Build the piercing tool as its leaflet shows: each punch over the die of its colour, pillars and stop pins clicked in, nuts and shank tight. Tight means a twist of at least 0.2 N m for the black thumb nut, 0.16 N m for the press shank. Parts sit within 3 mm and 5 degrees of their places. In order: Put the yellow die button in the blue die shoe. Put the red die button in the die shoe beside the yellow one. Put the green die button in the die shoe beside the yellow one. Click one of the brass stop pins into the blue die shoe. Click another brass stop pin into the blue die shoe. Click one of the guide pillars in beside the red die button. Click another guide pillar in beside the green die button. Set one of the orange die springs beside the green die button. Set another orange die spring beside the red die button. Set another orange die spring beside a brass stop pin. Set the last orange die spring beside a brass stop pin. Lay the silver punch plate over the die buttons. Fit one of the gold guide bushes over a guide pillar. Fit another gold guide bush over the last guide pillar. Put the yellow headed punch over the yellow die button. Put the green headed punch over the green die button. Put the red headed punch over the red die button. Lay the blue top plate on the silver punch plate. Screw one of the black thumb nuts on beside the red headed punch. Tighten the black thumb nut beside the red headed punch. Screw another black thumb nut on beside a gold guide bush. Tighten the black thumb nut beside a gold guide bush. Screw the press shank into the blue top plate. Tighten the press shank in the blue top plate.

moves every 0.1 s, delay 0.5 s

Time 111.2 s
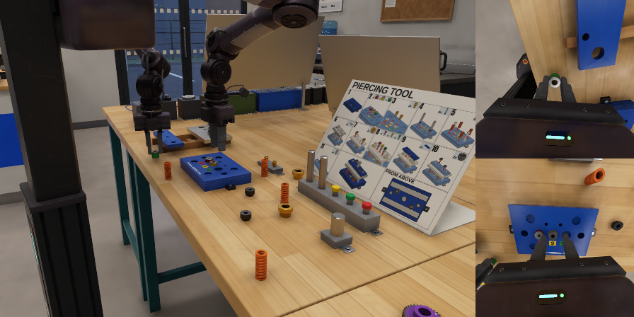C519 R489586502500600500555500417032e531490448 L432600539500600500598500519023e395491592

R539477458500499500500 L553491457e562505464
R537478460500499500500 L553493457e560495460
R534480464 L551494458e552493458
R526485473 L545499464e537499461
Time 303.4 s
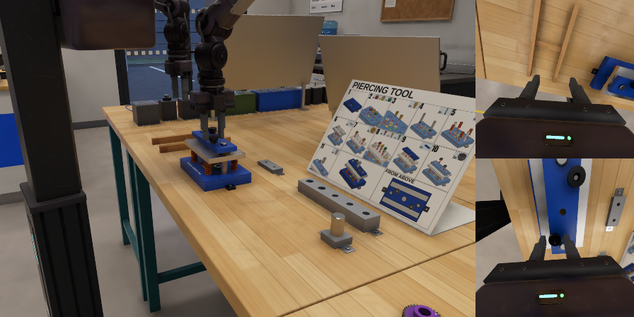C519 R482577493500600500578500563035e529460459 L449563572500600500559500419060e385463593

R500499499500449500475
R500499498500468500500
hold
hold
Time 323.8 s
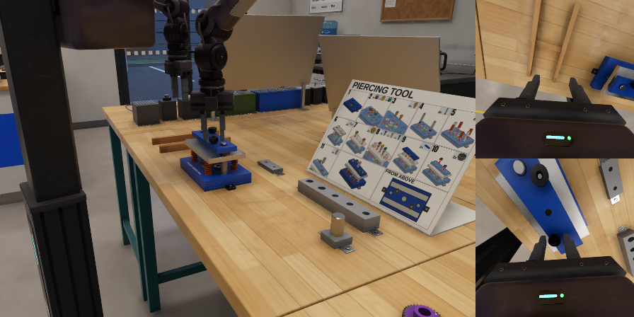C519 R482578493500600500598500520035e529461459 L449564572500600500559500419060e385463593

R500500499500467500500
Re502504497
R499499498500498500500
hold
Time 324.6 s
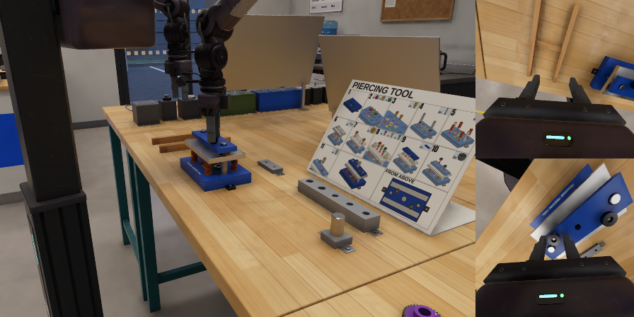C519 R482578493500600500521500598035e529463458 L449563572500600500559500419060e385463593

hold
hold
hold
R500499499501504500500
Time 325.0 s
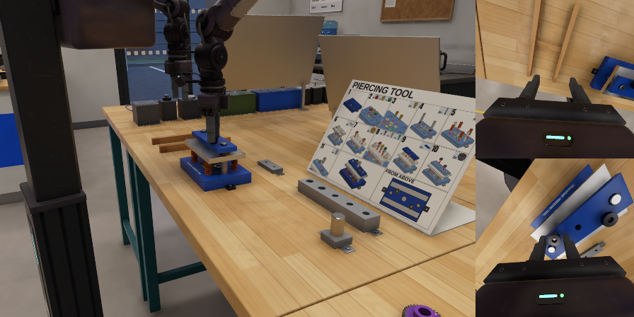C519 R482578493500600500521500598035e529463458 L449564572500600500559500419060e385463593

R500499499501523500500
R500499499501544500500
R500499499501554500500
R500499499501554500500
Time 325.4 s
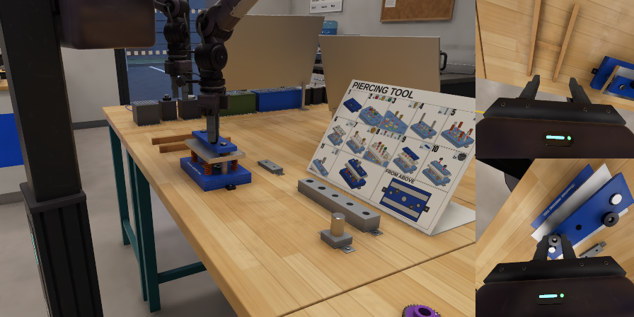C519 R482578492500600500522500598025e529463458 L449563572500600500559500419060e385463593

R500499499500540500500
R500499499500526500500
R500499499500520500500
R500499499500519500500e500501499
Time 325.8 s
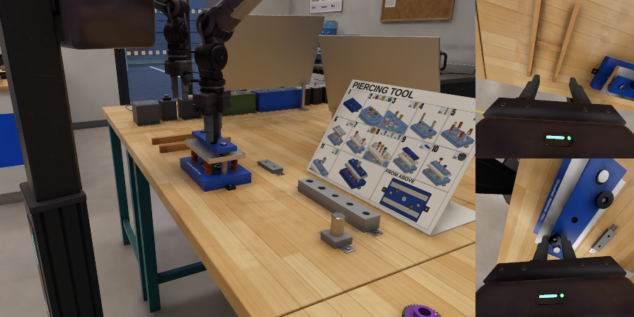C519 R482578492500600500570500571025e531467455 L449564572500600500559500419060e385463593

R500499499500518500500
R500499499500518500500
R500499499500518500500
R500499499500518500500
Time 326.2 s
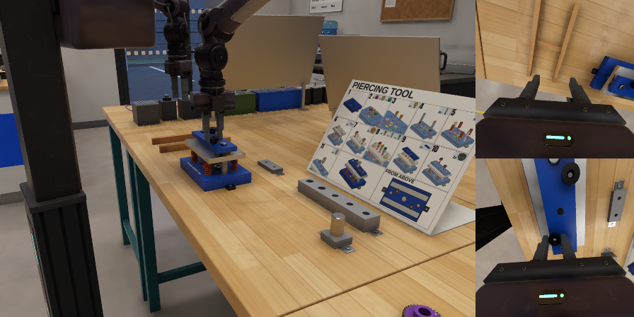C519 R482578492500600500596500527025e532471452 L449563572500600500559500419060e385463593

R500499499500518500500
R500499499500519500500
R500499499500519500500
R500499499500521500500
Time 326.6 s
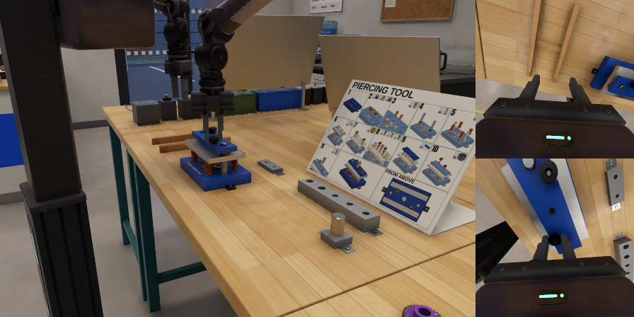C519 R482578492500600500600500503025e532473452 L449563572500600500559500419060e385463593

R500499499501534500500
R500499499501548500500
R500499499500554500500e501508495
R500499499500553500500
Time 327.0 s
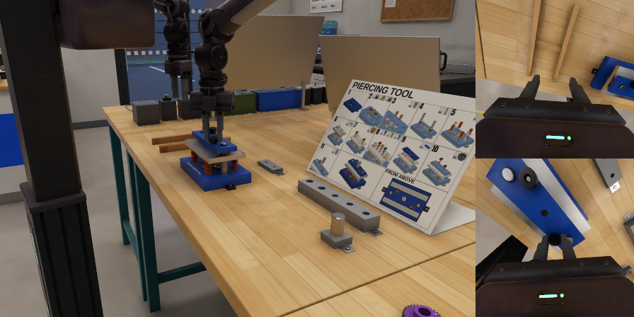C519 R482578492500600500596500471025e533475451 L449563572500600500559500419060e385463593

R500499499500540500500
R500499499500526500500
R500499499500520500500
R500499499501519500500
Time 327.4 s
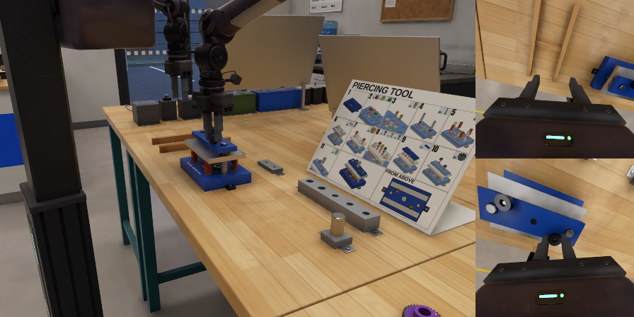C519 R482578492500600500553500415025e533479448 L449563572500600500559500419060e385463593

R500499499501519500500e499498501
R500499499500518500500e501490504
R500500499500493500500e500503498
hold
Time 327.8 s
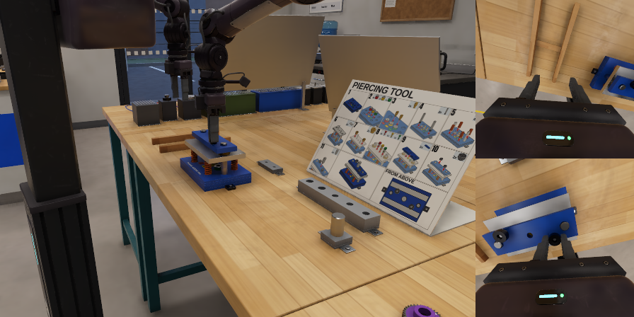C519 R482578492500600500514500401025e533482447 L449564572500600500559500419060e385463593

hold
hold
hold
R500500498500518500500e500492504
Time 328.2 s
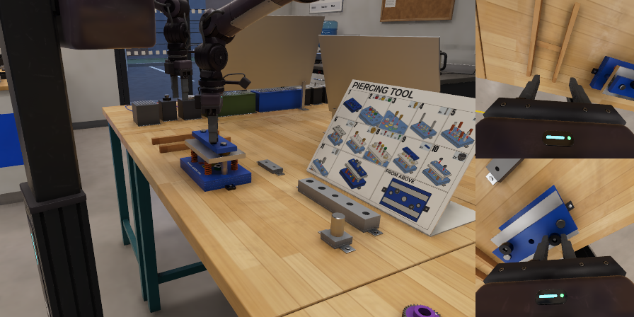C519 R482578492500600500504500400025e533482447 L449563572500600500559500419060e385462593

R500500498500536500500
R500500499500542500500
R500499499500543500500e500500500
R500499499500543500500e501492503
R500499499500542500510
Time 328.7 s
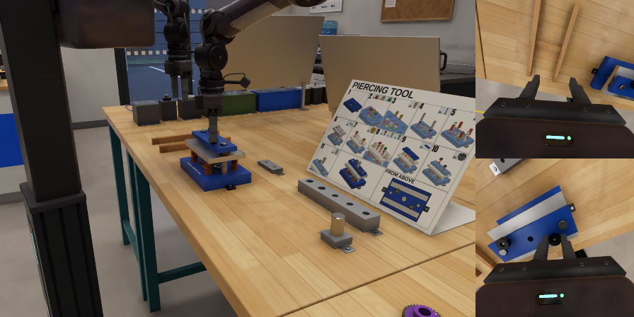C519 R482578492500600500498500400025e533481447 L449564572500600500559500419060e386463593

R499499499500535500500
R500499499500527500500
R500500498500516500500
hold
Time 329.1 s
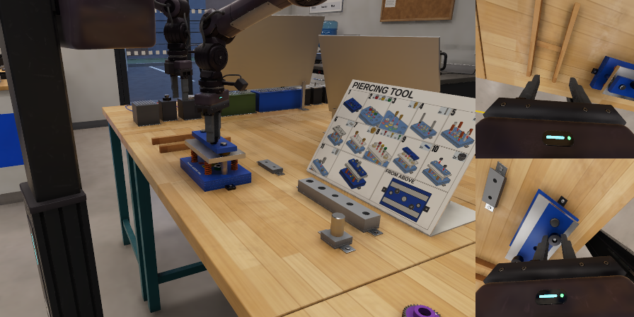C519 R482578492500600500445500416025e533481447 L449563572500600500559500419060e385463593

hold
hold
hold
hold
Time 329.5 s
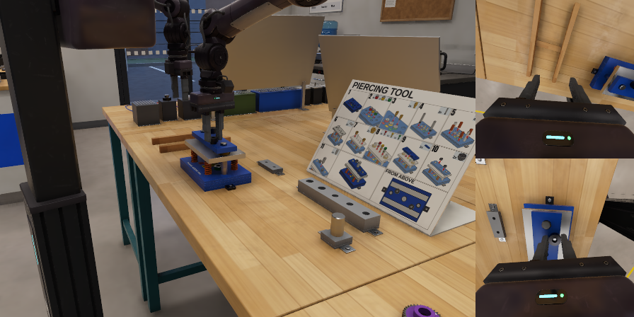C519 R482578492500600500414500450026e533483446 L449564572500600500559500419060e385463593

R499499499500500500475
hold
hold
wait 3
R500500498501510500500e500491503
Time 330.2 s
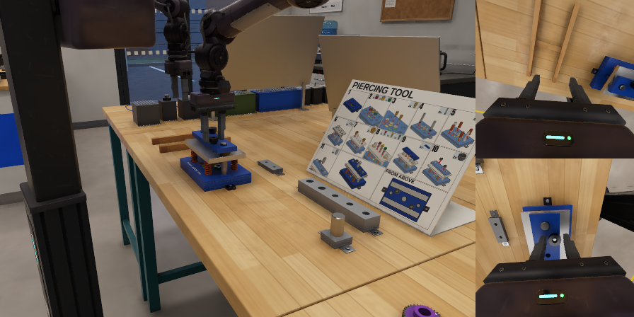C519 R482578493500600499412499452035e533483446 L449564572500600500559500419060e385463593

R500500498501529500500e499491504
R500500498500542500500
R500500499500546500500
R500499498500537500510
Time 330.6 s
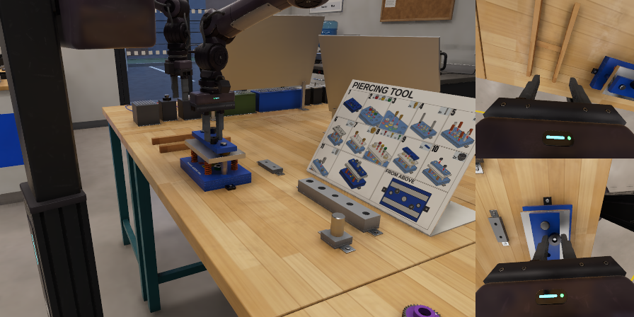C519 R482578493500600499412499452025e533483446 L449564572500600500559500419060e385463593

R500499498500520500509
hold
hold
hold
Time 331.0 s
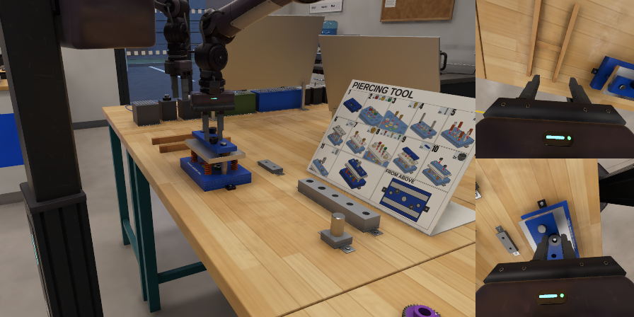C519 R482578493500600500400500494026e533483446 L449564572500600500559500419060e385463593

hold
hold
hold
R499500499500500500476
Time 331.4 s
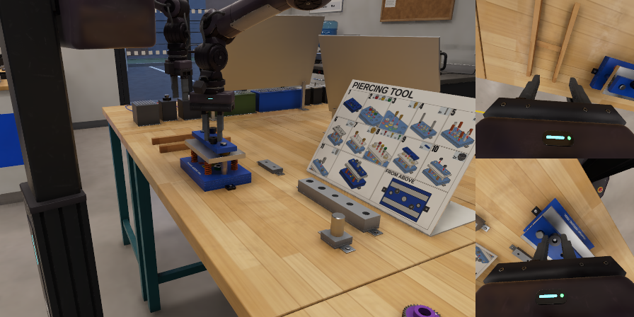C519 R482578492500600500402500520035e533484445 L449563572500600500559500419060e385463593

hold
hold
hold
R500500499500508500500e501496501
R500500499500523500500e501490504
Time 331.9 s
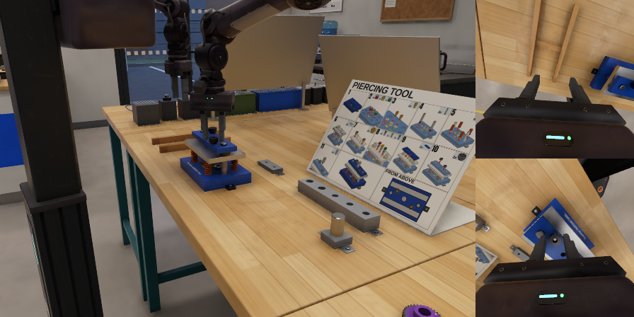C519 R482578492500600500402500520026e533484446 L449563572500600500559500419060e385463593

R500500498500531500500
R500500498500528500500e500499500
R500500498500519500500
R500500499501509500500
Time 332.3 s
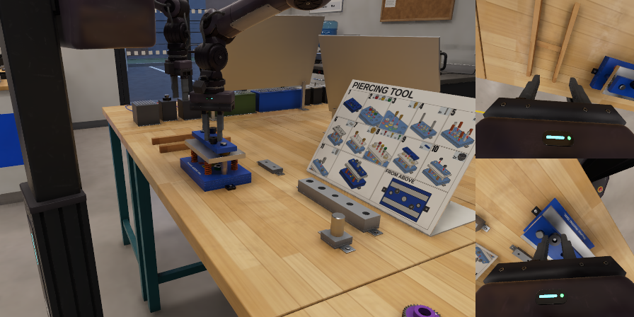C519 R482578493500600500403500524025e533483446 L449564572500600500559500419060e385463593

hold
hold
R500500499500501500510
R500500499500501500509
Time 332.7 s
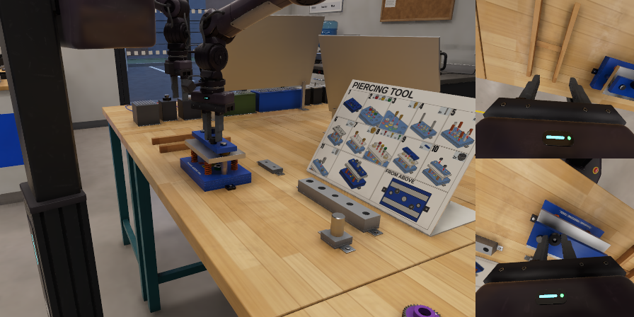C519 R482578492500600500418500558025e533482447 L449564572500600500559500419060e385463593

hold
hold
hold
hold
hold
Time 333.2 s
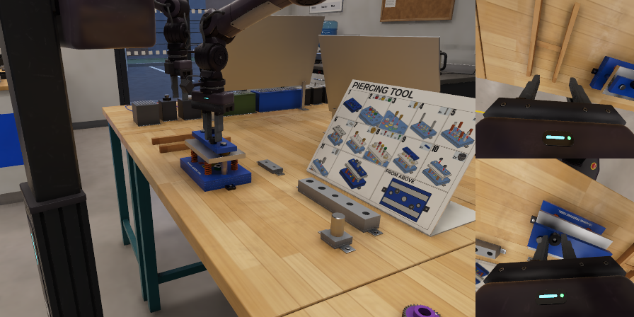C519 R482578492500600500420500560029e533482446 L449563572500600500559500419060e385463593

hold
R500490498
R501482497500499500506
R506484491500496500500
R512491484500491500500
R518496476500482500500
R522499471500475500500
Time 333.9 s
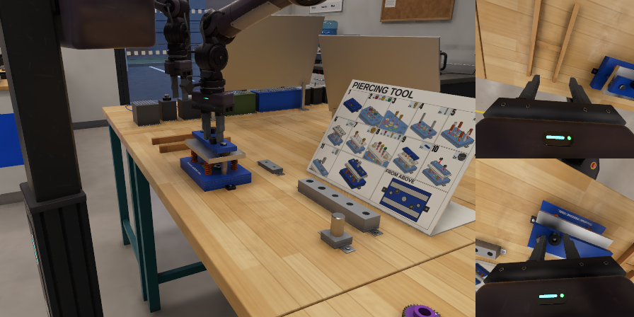C519 R482576492500600500420500560034e533481446 L449564572500600500559500419060e385463593

R524501471500470500500
R522502472500468500500
R521502474500467499500e498490465
R520502476500466499500e497491466
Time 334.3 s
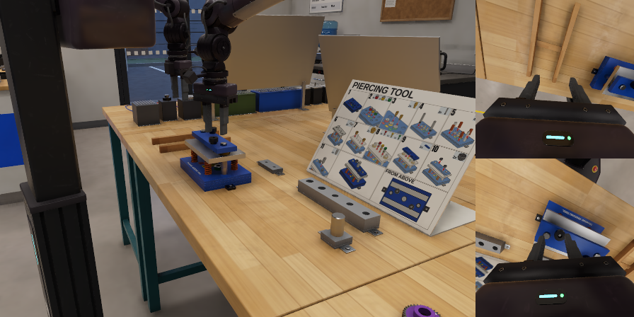C519 R486572488500600500414500551040e535477437 L449564572500600500559500419060e385463593

R519503477500466500500e495492467
R518503477500465500500
R517502477500465500500
R517503477500465500500
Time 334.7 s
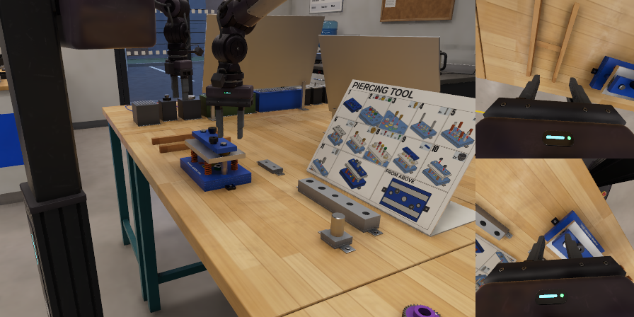C519 R496572476500600500400500508040e536473419 L449563572500600500559500419060e385462593

R517503478500465499500e489503471 Le502500501
R517503479500465499500e487504472
R517503479499465500500
R517503479500465500500
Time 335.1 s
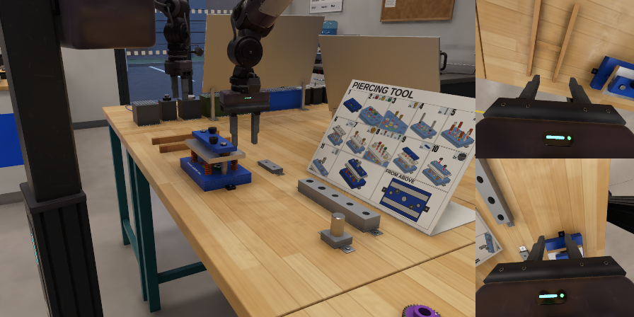C519 R506574465500600500413500451040e532471404 L449563572500600500559500419060e385463593

R517503479500465500500e485504475
R517503478500465499500
R517503478500465499500
R517503478500465500500
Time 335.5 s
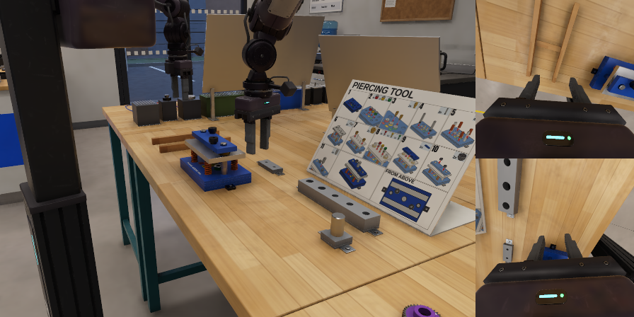C519 R514576455500600500449500414040e527472391 L449563572500600500559500419060e385463593

R518504478500465500500
R518504477500466500500
R518504476500466500500
R520504476500466499500
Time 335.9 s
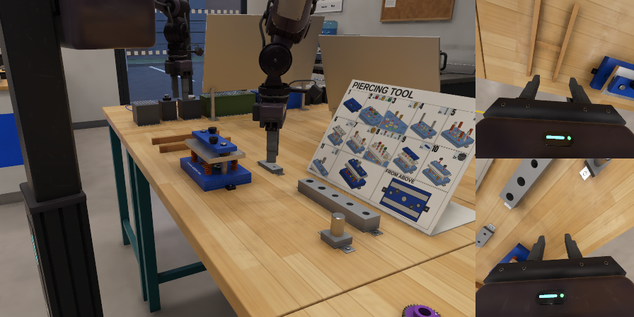C519 R522577446500600500500500400040e519473381 L449563572500600500559500419060e385463593

R521505474500467499500
R522505473500469500500
R521505474500473500500
R520506476500478499500
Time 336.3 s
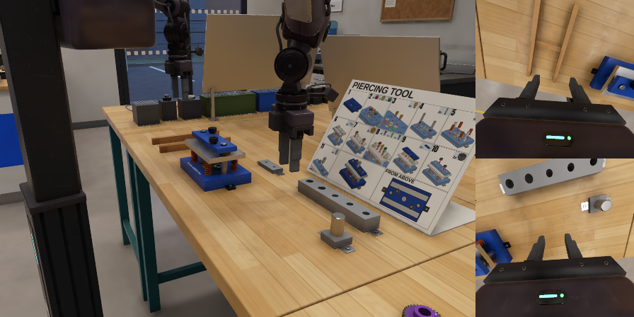C519 R529579437500600500544500410040e513473374 L449563572500600500559500419060e385463593

R519507476500487499500
R518508477500495500500
R514511482
R509513488
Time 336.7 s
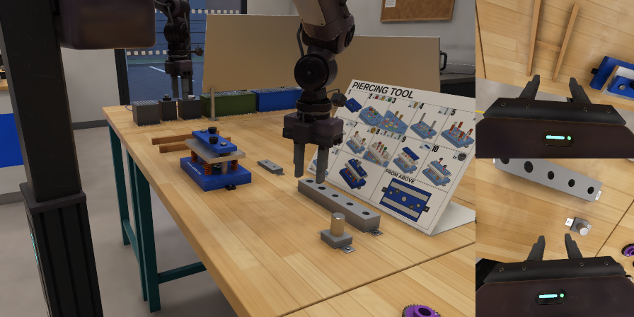C519 R540582425500600500583500445040e508473369 L449563572500600500559500419060e385463593

R503509494
R500502499
hold
hold
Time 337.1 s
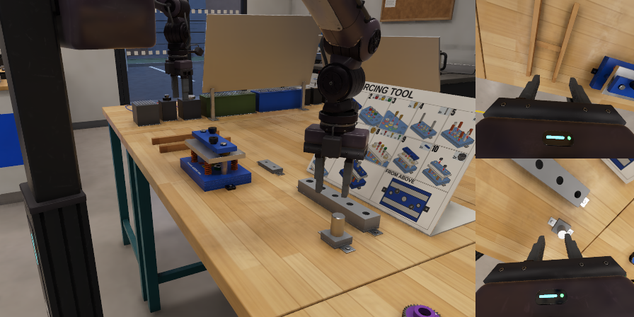C519 R547585416500600500589500455040e508474369 L449563572500600500559500419060e385463593

hold
hold
R498499502
hold
